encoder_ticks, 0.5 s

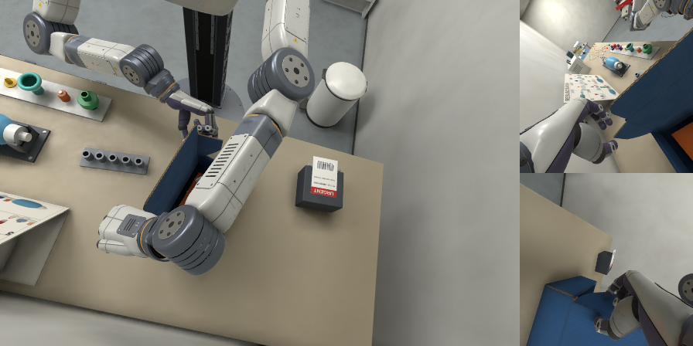R joints 37 18 -62 116 34 -49 -63, 460 136 935, 78 38 -50, -45 89 -4, 25, tips 15 19 124, 15 74 126, 6 43 74, -10 40 66, -21 39 59. L joints 87 11 -68 30 108 -84 -87, 716 79 1032, 17 -8 -98, 19 98 -5, 27, tips 15 -26 124, 23 -67 125, 6 -67 126, -10 -40 66, -22 -39 60. Torso joints 694. Camera 745 222 1612, -34 10 -93, -20 96 18
2465,2251,1341,3373,2436,1492,1337,25,15,19,124,15,74,126,6,43,74,-10,40,66,-21,39,59,3037,2172,1278,2392,3276,1095,1063,27,15,-26,124,23,-67,125,6,-67,126,-10,-40,66,-22,-39,60,694

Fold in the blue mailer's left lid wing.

2465,2252,1342,3373,2438,1493,1336,24,15,20,124,15,74,125,6,44,74,-10,40,65,-21,39,59,3045,2138,1278,2331,3277,1073,1029,26,15,-25,125,23,-67,125,6,-67,126,-10,-40,66,-21,-39,60,694
